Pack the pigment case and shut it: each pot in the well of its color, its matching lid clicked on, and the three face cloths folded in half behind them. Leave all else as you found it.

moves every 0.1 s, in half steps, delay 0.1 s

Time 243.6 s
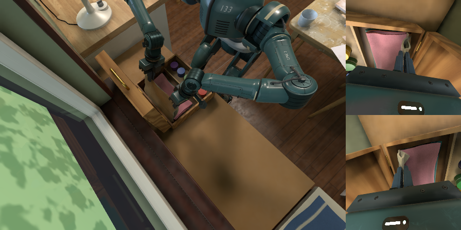C569 R452681365473594478572534560005e440609444 L483681328461592495428466440004e576620310

R522526519 L522526519
R522526519502500499500 L522526519502500499500
R522526519 L522526519
R522526519502500499500 L522526519502500499500
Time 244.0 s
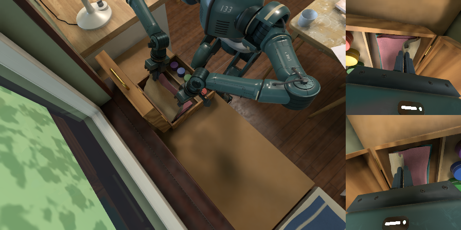C569 R457686369474594479573534560005e440611444 L487687332461592495428466440004e579622309

R520526517e500500497 L520526517
R519524515502500499500 L519524515502500499500
R518522514 L516522515
R516522515500500497500 L515520514
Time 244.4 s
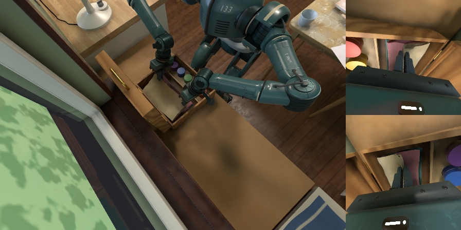C569 R462692372475595480573533560005e440611443 L492692336462592496427468439004e580624309

R515520514 L516520515502500499500
R515518514502500499500 L515520514
R514518512 L513516510
R508510507 L509510506
